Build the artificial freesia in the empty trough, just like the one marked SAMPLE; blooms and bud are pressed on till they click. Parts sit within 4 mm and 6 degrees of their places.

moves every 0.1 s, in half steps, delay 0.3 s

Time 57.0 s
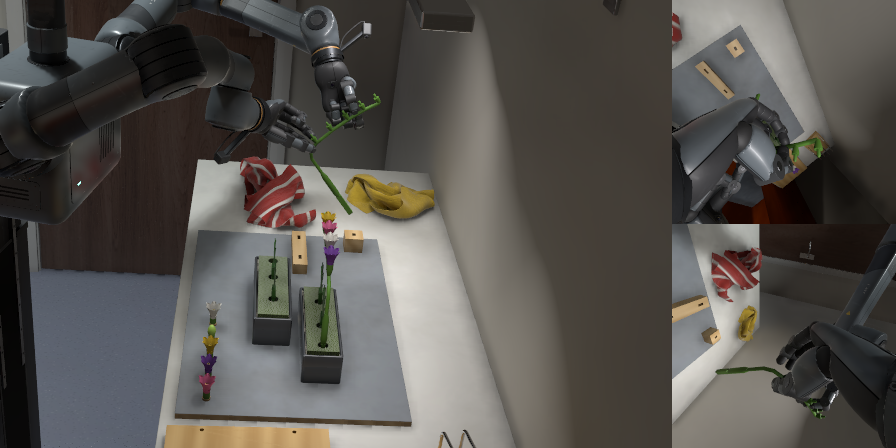C529 R505692685587548511487500599020t517529624i525565625m506566624r487540566e451620583 L525677687525509404482402487000t517464608i524449609m506456567r487459560e428645768

R500500500t500504500i499494500m500495500 Lt502494497i500507495m500500499r500500499
Rt500504500i499494500m500495500
Rt500505500i500495500m500495500 Lt502493497i499508494m500500498r500499498
Rt500505500m500495500 Lt502496499i500505497m500500499r500500499
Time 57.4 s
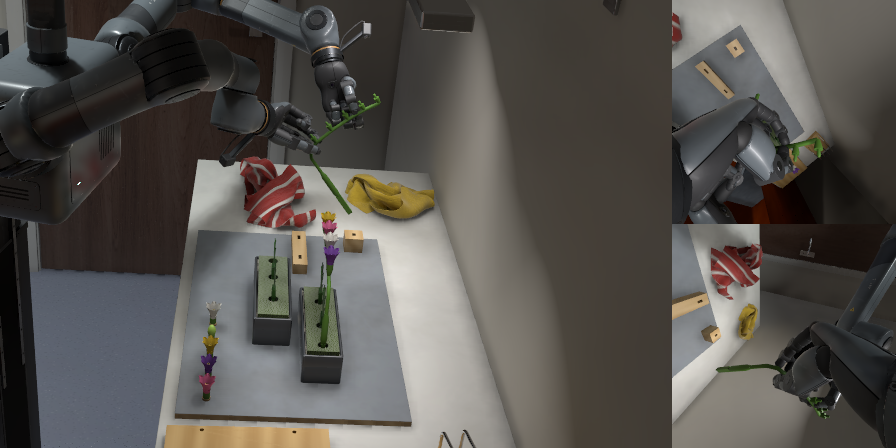C529 R507693685587548511488499599009t517534624i525558625m506560624r487540566e452621583 L525677687525509404482402487000t517464608i524449609m506456568r487459561e428645768

Rt500501500i500497499m500497500 Lm500500501r500500501
Rt501503499i500497499m500500499
Rt500501500i500499500m500501500 Lt502495498i500506496
Rt500500499i500502500m500502500
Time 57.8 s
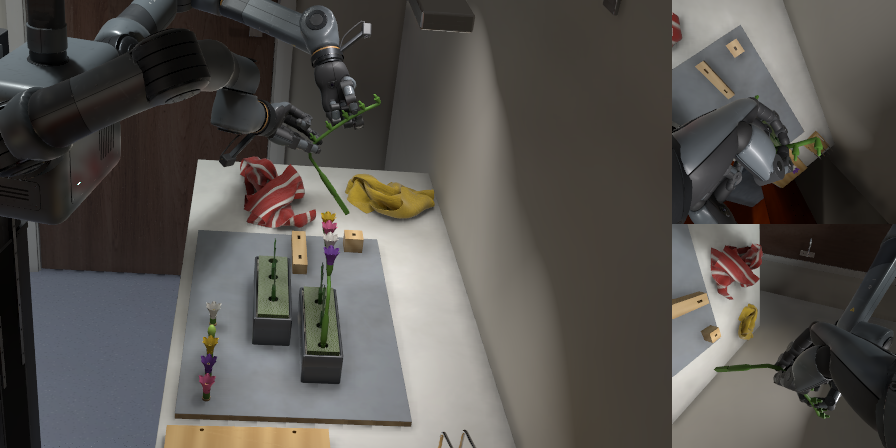C529 R507693686587548511488499599000t516537624i524554626m506555625r487540566e452621584 L525677687525509404482402487000t518464607i524449609m506456566r487458559e428645768

Rt500498500i500502500m500502500 Lt502494497i500507495r500500499
Rt500498500i500503500m500503500
Rt500497500i500504500m500503500 Lt502492497i500508494m500500499
Rt500494500i501509500m500507500
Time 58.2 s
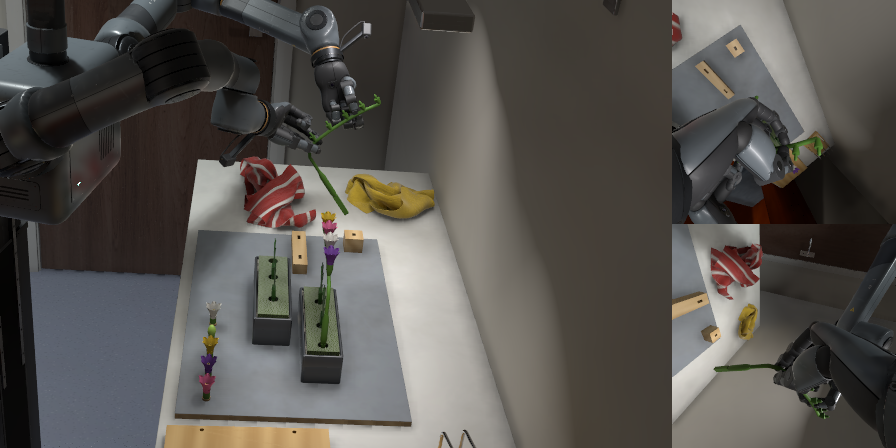C529 R507693686587548511488499599001t516537624i524553626m506555625r487540566e452621584 L525677687525509404482402487000t518464608i524449609m506456568r487458561e428645768

Rt500496500m500505500 Lt502491496i499510493m500500498r500499498
Ri500505500m500503500
Ri500501499 Lt502493497i499509494m500500498
R498498499 Lt502496498i500506496m500500499
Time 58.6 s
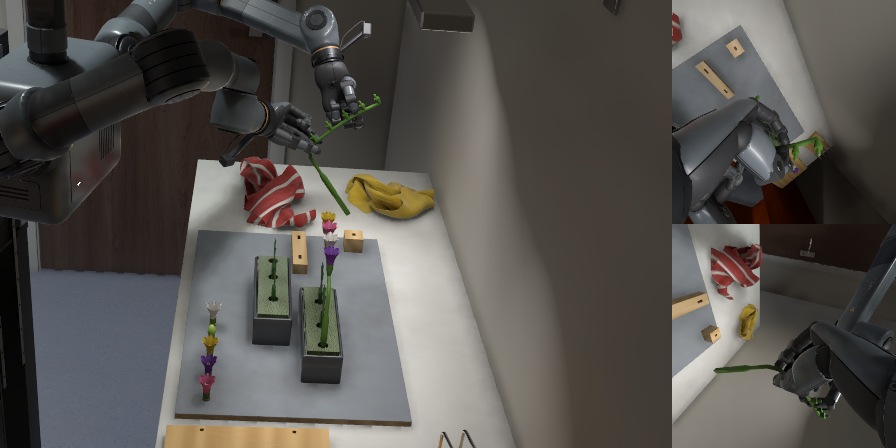C529 R507693686587548511488499599009t516533624i524558625m506560625r487540566e452621584 L525677687525509404482402487000t517464608i524449609m506456567r487458560e428645768

R494496499 Lt502497499m500500501r500501502
R492496498 Lm500500503
hold
Lt502496499m500500502r500501502
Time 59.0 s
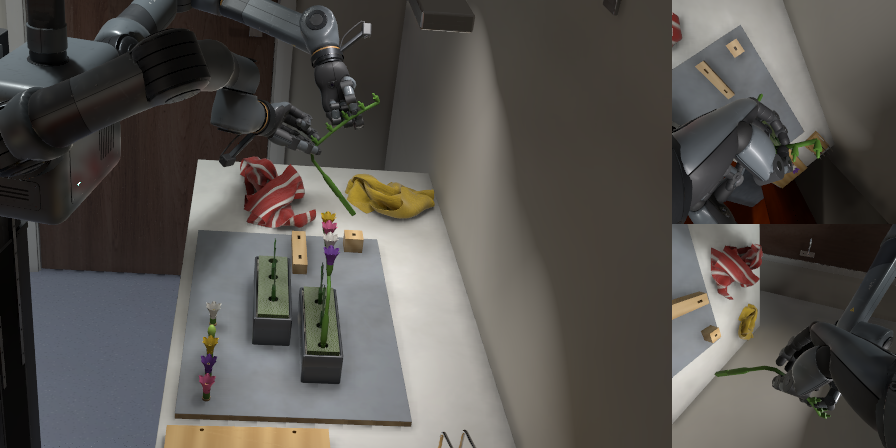C529 R507693685587548511488499599015t516531624i525563624m506563625r487540566e452621583 L525677687525509404482402487000t517464607i524449609m506456565r486457558e428645768

hold
hold
R502500501
R501500503t501505499i500498500m500497500
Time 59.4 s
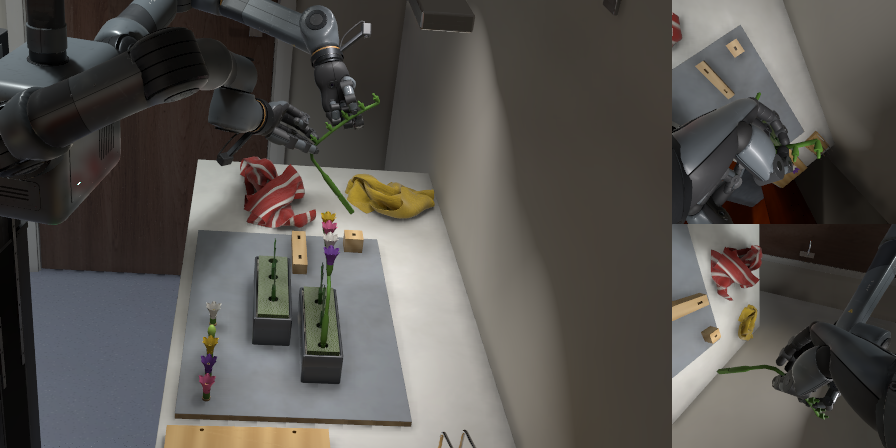C529 R506692685587548511488499599015t516531624i525563624m506563625r487540566e452621583 L525677687525509404482402487000t517464608i524449609m506456568r487459560e428645768

Rt501507499i500496500m500495500 Lt502494498i499507496r500499499
R500500500t500506500m500495500
Rt500504500i500496500m500495500 Li499507495m500500499
Rt500504500i500496500m500495500 Lt502496498i500505496
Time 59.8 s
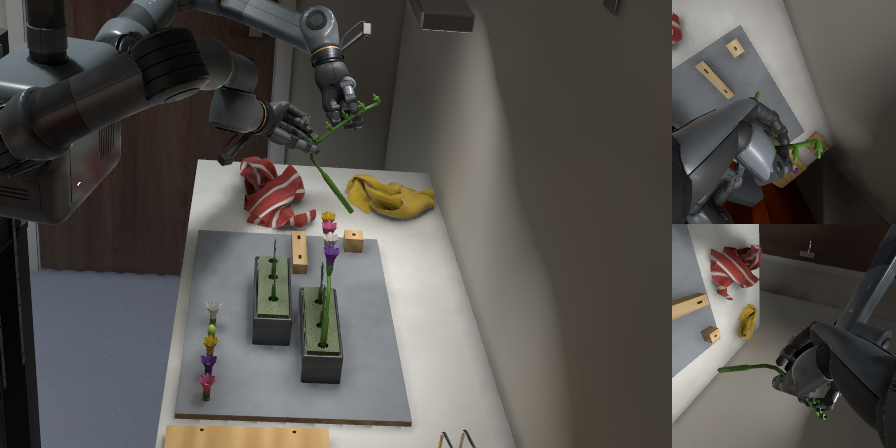C529 R506692686587548511488499599014t516532624i525562624m506562625r487540566e452621583 L525677687525509404482402487000t517464608i524449609m506456568r487459561e428645768

Rt500499500i500496500m500500499
Ri500495500m500501499 Lm500500501r500501501
Rt500506498i500499499m500496498
Rt501513496i500497498m500493498r500500498
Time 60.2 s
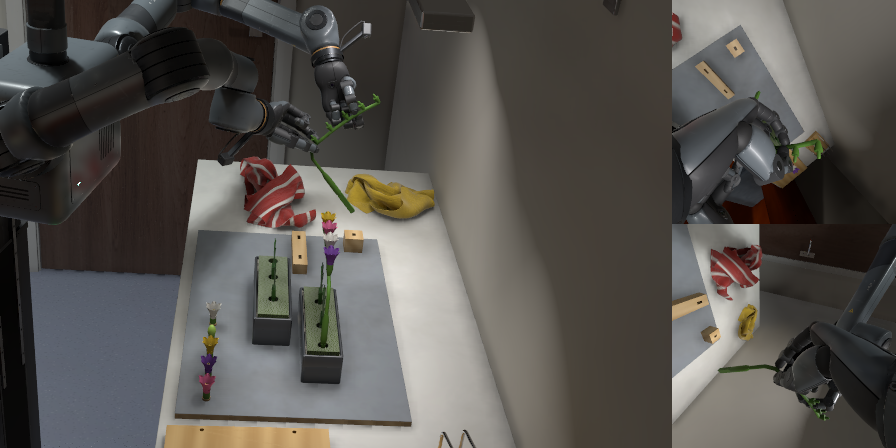C529 R506692686587548511488499599004t517537624i524558625m506557625r487540566e452621584 L525677687525509404482402487000t517464608i524449610m506456568r487458560e428645768

Rt502519494i500495498m500491497r500500497
Ri499494498r500500497
Rt501512495m500492496r500500497
Rt500505498i500497498m500496498r500500497
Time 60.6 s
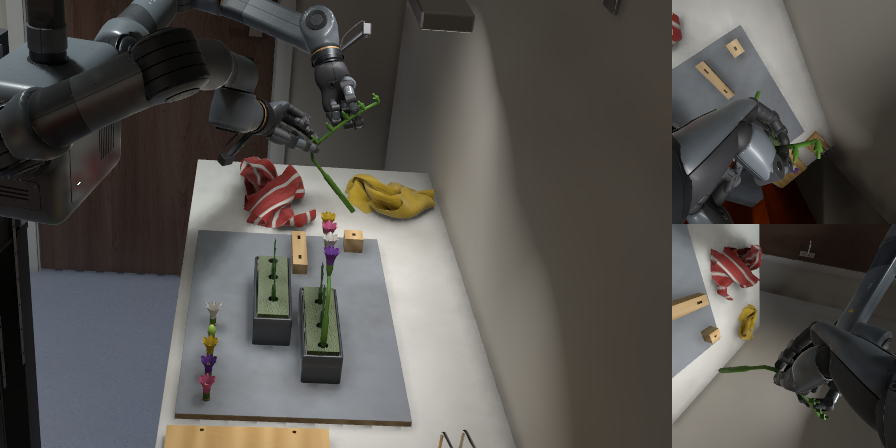C529 R506692686587548511488499599002t517538624i524556624m506556624r487540566e452621583 L525677687525509404482402487000t517464608i524449609m506456568r487459561e428645768

Rt500501500i500498499m500499500r500500497
Rt500502500r500500497
Rt501504498i500496499m500498499r500500497
Rt501507497m500497498r500501498
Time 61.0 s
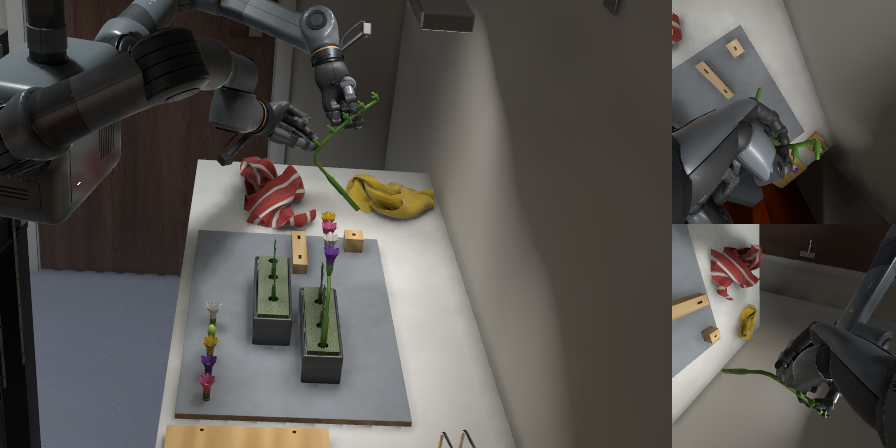C529 R506692686587548511488499599000t517545622i524555624m506551623r487540562e452621583 L525677687525509404482402487000t517464607i524449609m506456568r487459561e428645768

Rt501508497i500494498m500496498r500501498
Rt501509497m500495498r500501499
Rm500496498
R496498500t500502499i500498499m500501500r500500502
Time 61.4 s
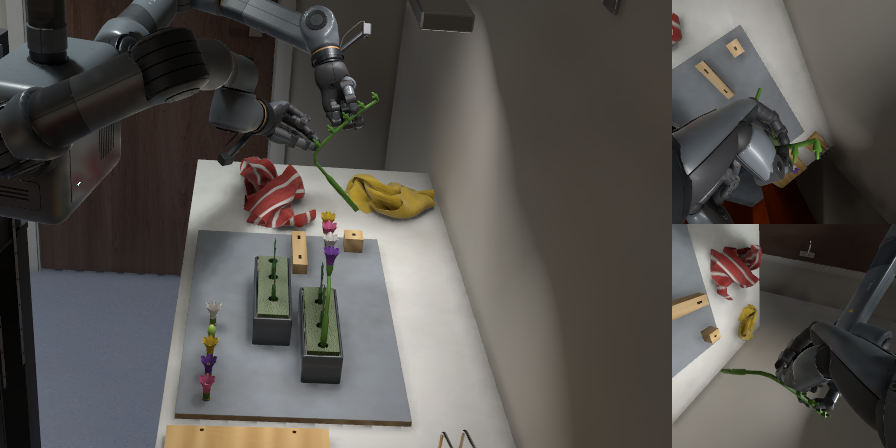C529 R506692686587548511488499599000t517545622i524555624m506552623r487540558e452621583 L525677687525509404482402487000t517464607i524449609m506456568r487459561e428645768

R493496496500498500500t500491501i500504500m500508501r500499505
R495498493502492496500t499486502i501508501m500511502r500499508
R499500488505484496500m500509501r500499506
R503504486505482494500t500491501r500500504
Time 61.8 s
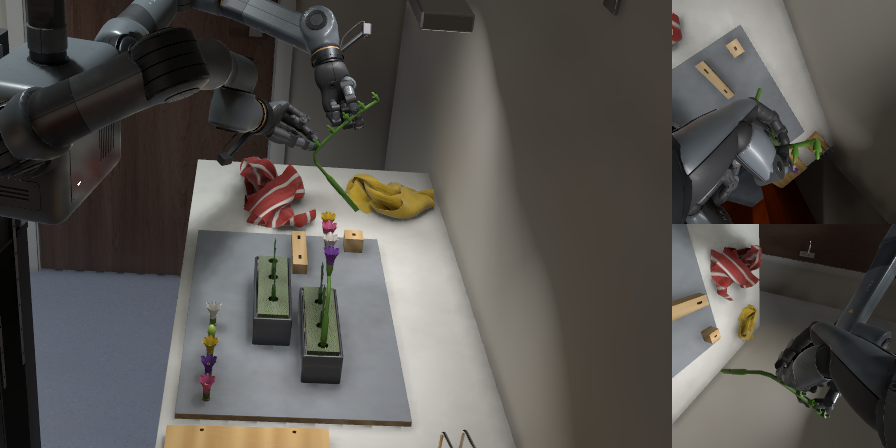C529 R506692686587548511488499599000t517544622i524556624m506552623r487541559e452621583 L525677687525509404482402487000t517464607i524449609m506456568r487459561e428645768

R507504486505484494500t500494500i500501500m500502500r500500502
R511508492504488497500t500495500
R512508499t500499500
R508506502500498500500t500502500
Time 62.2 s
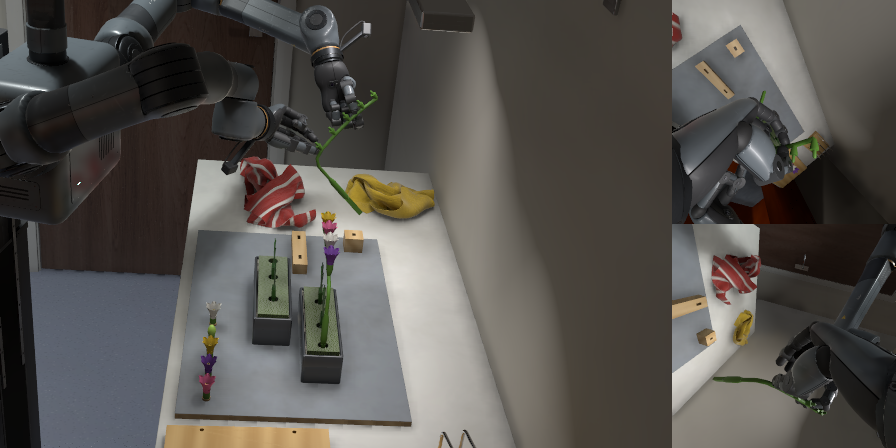C529 R506692684587544522477497597015t517531624i525563625m506562625r487540566e453624577 L525677687525509404482402487000t517464607i524449610m506456568r487459561e428645768

R504504502 Lt502495498i500507495
hold
R501500498 Lt502494498i500508494m500500499r500499499
hold
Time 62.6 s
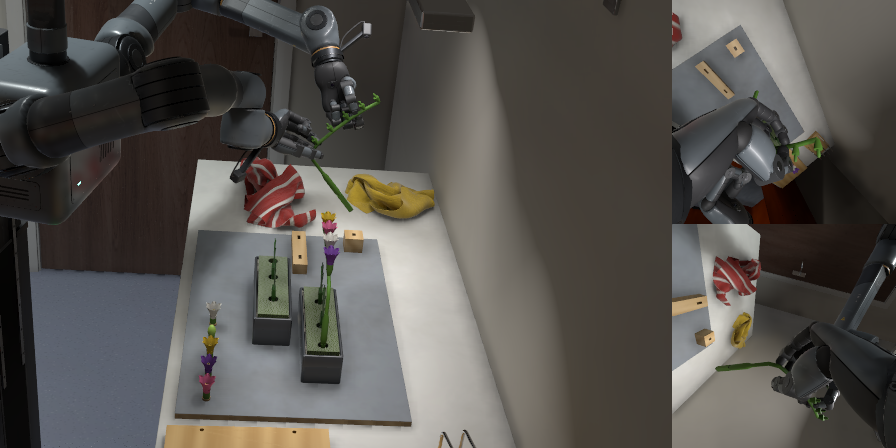C529 R508694683586544526473496596017t517530624i525563625m506563625r487540567e454628574 L525677687525509404482402487000t517464607i524449609m506456568r487459561e428645768

Lt502493498i499509494m500500498r500499498
R498498504500502500500 Lt501496499i499506496
R496496512498514504500 Lm500501500r500501500
R494494515495522506500
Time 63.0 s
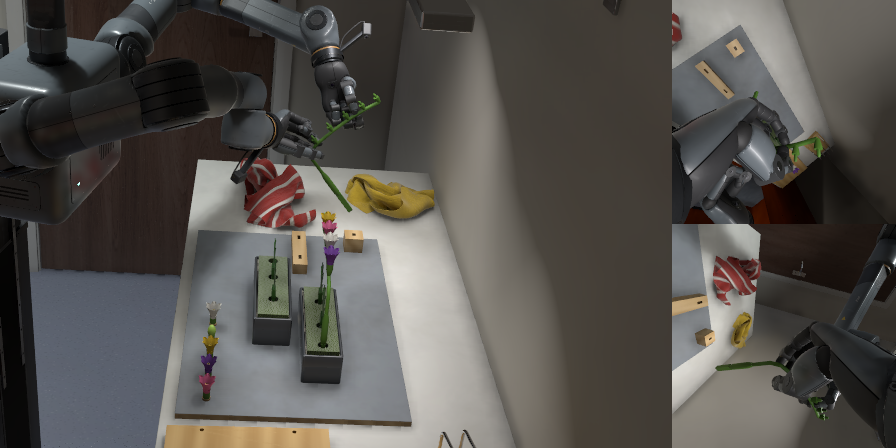C529 R508694683586544526473496596016t517531624i525563625m506563625r487540567e454628574 L525677687525509404482402487000t517464607i524449609m506456568r487458560e428645768

R490494515495522506500 Lm500500502r500501502
R489494512497516505500
R495496504499508502500
hold
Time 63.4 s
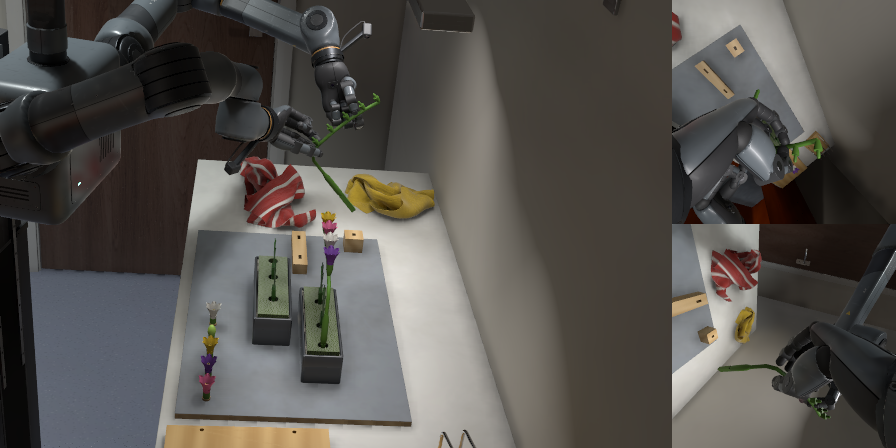C529 R507693685587546516483498599016t517531624i525563625m506563625r487540567e453625579 L525677687525509404482402487000t517464607i524449610m506456567r487459560e428645768

hold
hold
R501502498
R503502495t500503500i500497500m500497500
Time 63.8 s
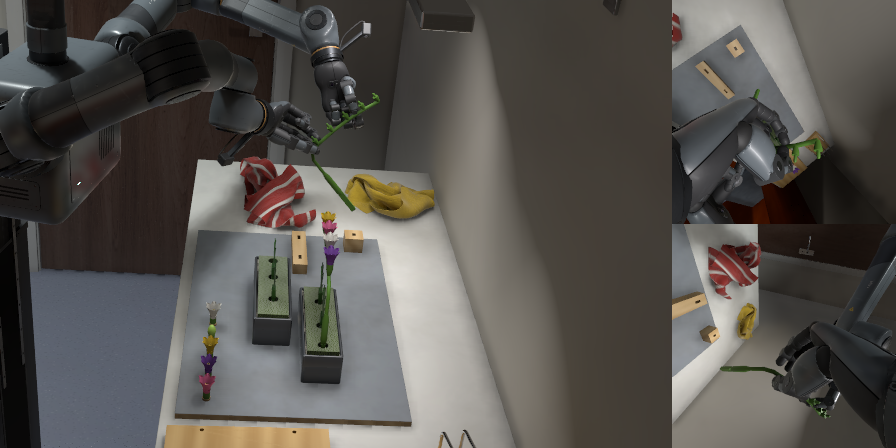C529 R506693686587548510489498599016t517531624i525563625m506563625r487540567e453622584 L525677687525509404482402487000t517464607i524449610m506456569r487459561e428645768

R503502495t500505500i499495500m500495500
Rt500505500i500495500m500495500
Rt500502499i500498499m500499499
Rt500506499i500497499m500497499r500500498
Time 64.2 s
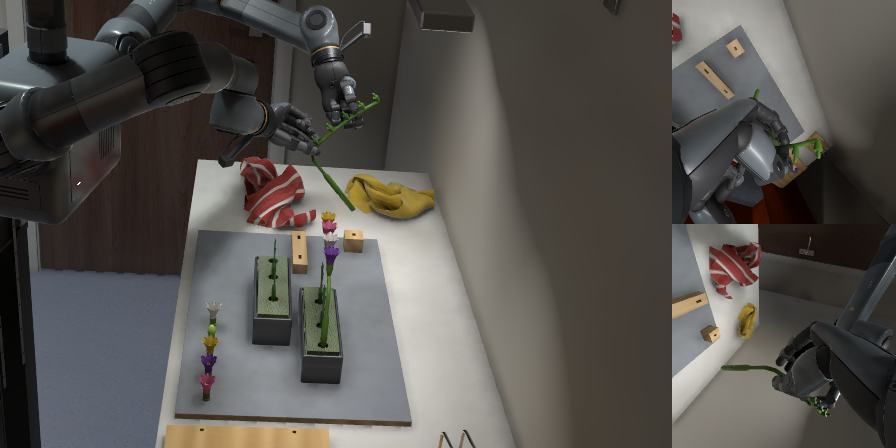C529 R507693685587548511489498599013t517532624i525561625m506561625r487540567e453622583 L525677687525508404482402487000t517464607i524449610m506456569r487459561e428645768

Rt500501500i500499500m500499500r500501500
Rt500504499i500497499m500497499r500500499
Rt501506498i500496499m500496499r500500497
hold
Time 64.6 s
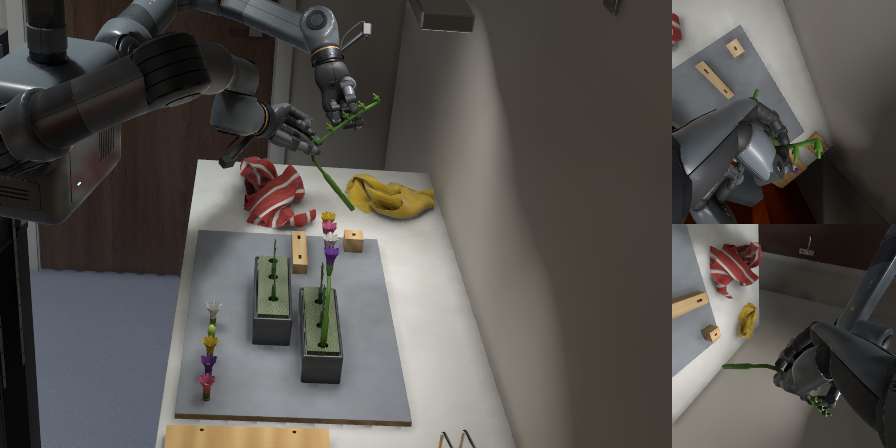C529 R507693685587548511489498599005t517537623i524557624m506558624r487540566e453622583 L525677687525509404482402487000t517464607i524449610m506456569r487459561e428645768

Rt501506498m500497499r500500497
Ri500496499r500500497
hold
Rr500500497
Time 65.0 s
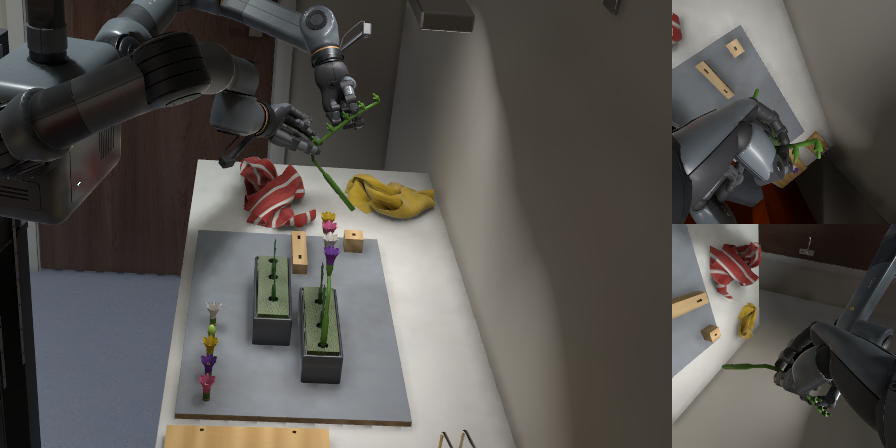C529 R507693685587548511489498599003t517537623i524556624m506557624r487540563e453622583 L525677687525509404482402487000t517464608i524449610m506456569r487459561e428645768

hold
Ri500497499r500501497
Rt501508498i500496499m500496498
Rt501510497i500495498m500495498
Rr500501499
Rt501509497
Rt501508498i500496499r500501499
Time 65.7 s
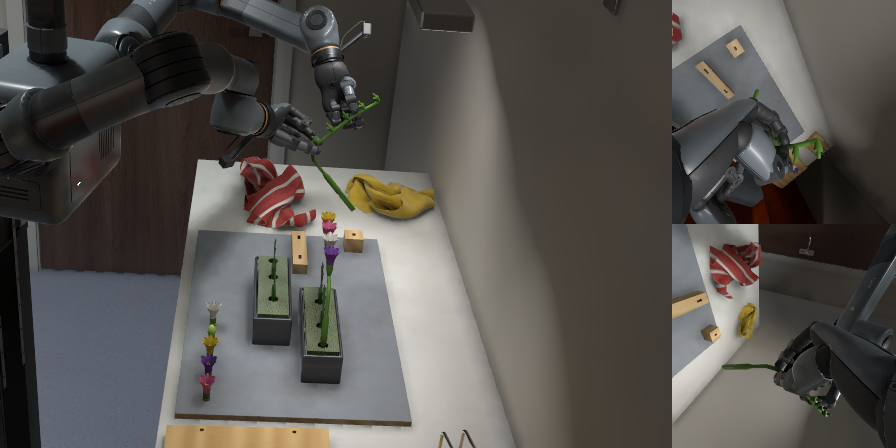C529 R507693685587548511489498599003t517537623i524556624m506556624r487541557e453622583 L525677687525509404482402487000t517464608i524449610m506456569r487459561e428645768

Rm500496498
hold
hold
Rt502513496i500494498m500494498r500500501
Rt502513495m500494497
Rt502514495i499493497m500493497
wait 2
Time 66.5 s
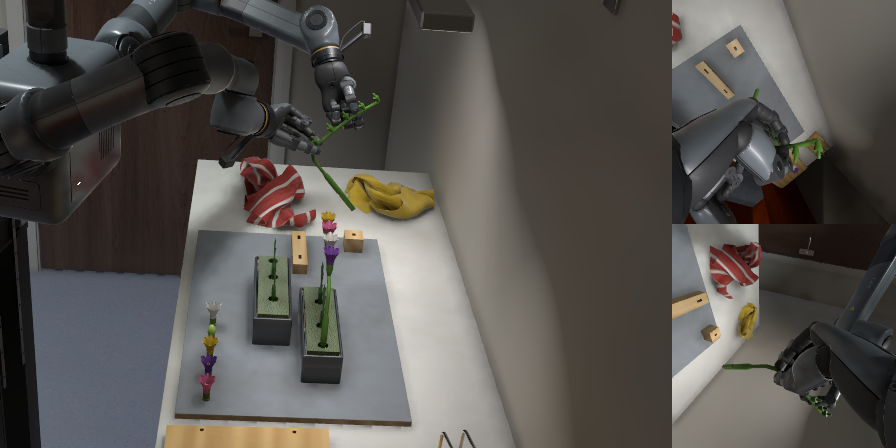C529 R507693685587548511489498599002t517538623i524556625m506556625r486543557e453622583 L525677687525509404482402487000t517464608i524449610m506456569r487459561e428645768

Lt501498500i500503498
Lt499500500i500501500
Lt500501500i500499500
Lt500502500i500498500
Lt500503500i500497500
Lt500503500i500497500
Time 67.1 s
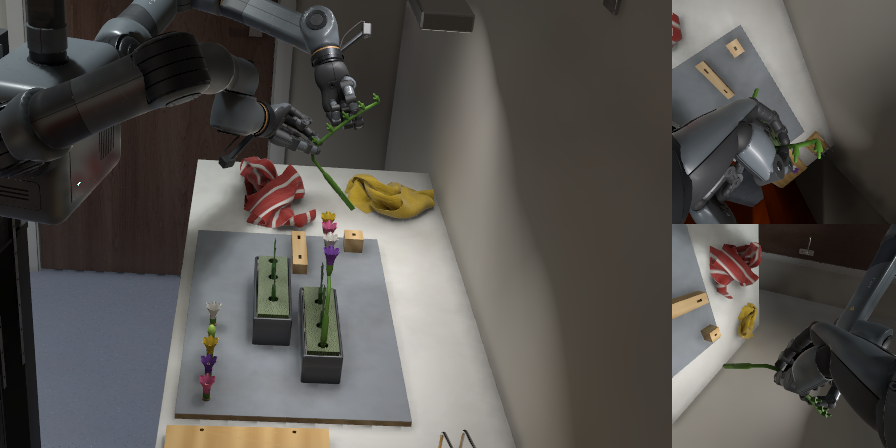C529 R507693685587548511489498599002t517538623i524556624m506556624r486543557e453622583 L525677687525509404482402487000t517465608i524449610m506456569r487459561e428645768

Lt501505499i501491499m500500502r500500502
Lt501503500i501493499m500500504r500500504
Lt501500500m500500505
Lt500499500r500500503
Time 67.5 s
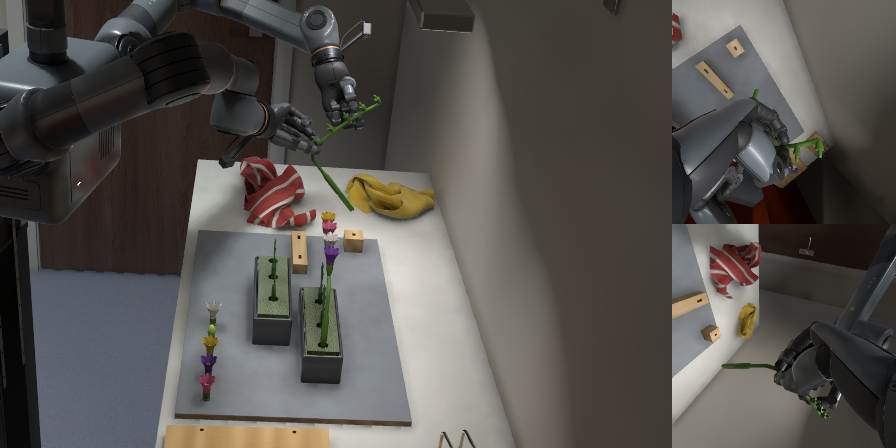C529 R507693685587548511489498599002t517538623i524556624m506556624r486543557e453622583 L525677687525509404482402487000t517467608i525446610m506456569r487459561e428645768

L499500502m500500502
L498500504
L495498513m500500501
L492496529
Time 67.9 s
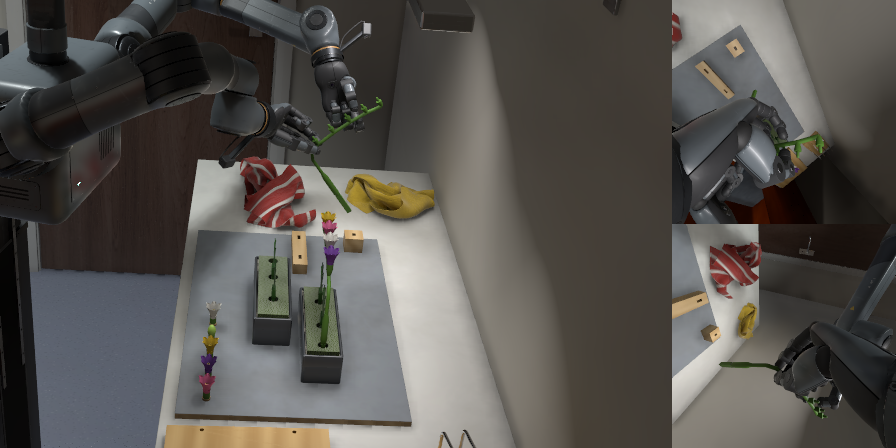C529 R507693685587548511489498599002t517538623i524556624m506556624r486543557e453622583 L525677687525509404482402487006t518469608i525439609m506456574r487459565e428645768

R500492500 L484494553502502501500t499503500i500497500
R498480499 L477490578504504502500
R496474495499506502500 L475482591511514501500t500505500i501495500
R490478493497514505500 L476474594524530501500t500509502i501491500
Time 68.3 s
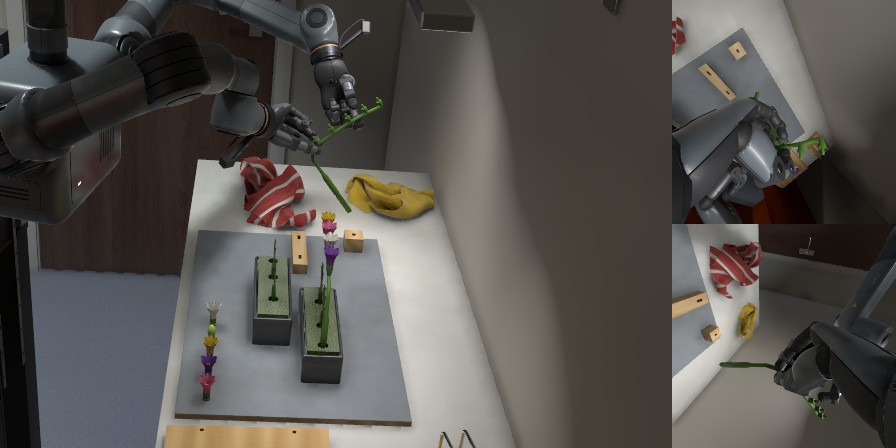C529 R507693685587548511489498599002t517538623i524556624m506556624r486543557e453622583 L525677690525509404482402487005t518469607i525439609m506456575r487459566e425640767

R487490491497522510500 L481476585534544504500t500512502i501486501
R487502491498530512500 L486480574539548502500t500516508i501484508
R489510490499536515500 L495490570538544500500t500516512i501483515e559612533
R491510491499540515500 L504500570535540498500t500519513i501486513e569616522
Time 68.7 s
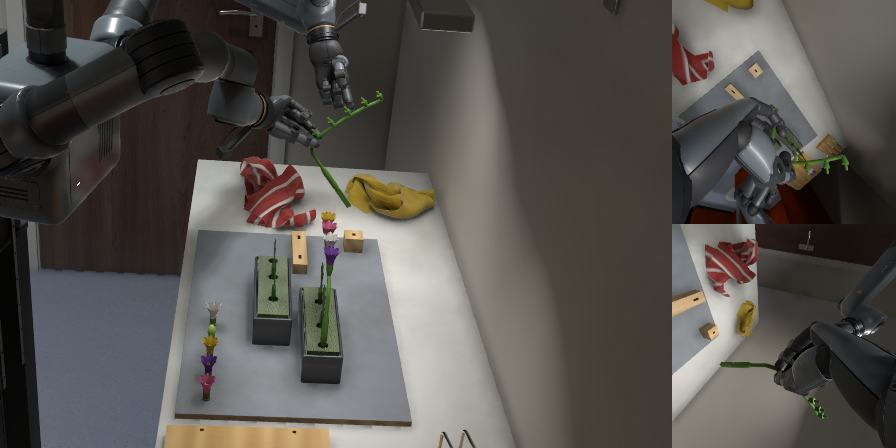C529 R506689684587549506494499600002t517538623i524556624m506556624r486543557e450617584 L519673708514518403481404480014t517475608i526432609m506456575r487459566e419630763

R488510492500544518500 L510510564529534497500t500518507i501484506
R489510490502546519500 L510512550519522498500t500515501i501486500
R489510490504546518500 L508512533512512499500t500509499i501490499
R491508491504546518500 L503506515t500506499
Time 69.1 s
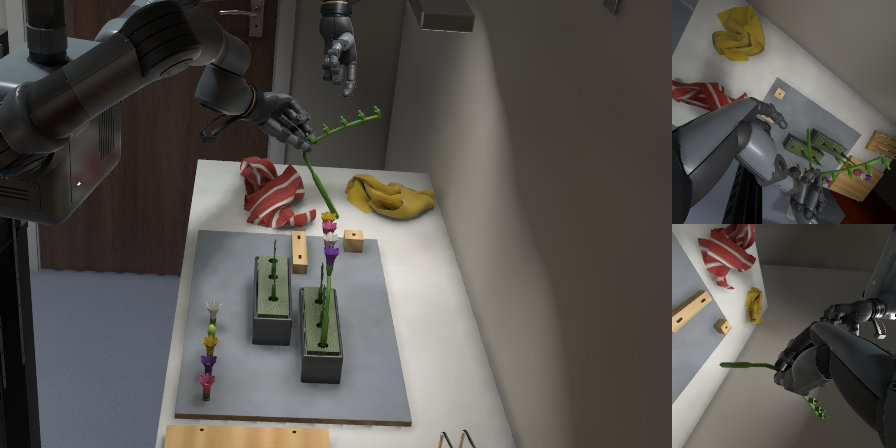C529 R503690681580558484519500598002t517538623i524556624m506556624r486543557e448614591 L517671724483544412471412462047t517496621i528410624m506456575r487459566e431648769

R493506492505546516500
R494508490508544515500
R494510490510544516500
R495510488511546514500
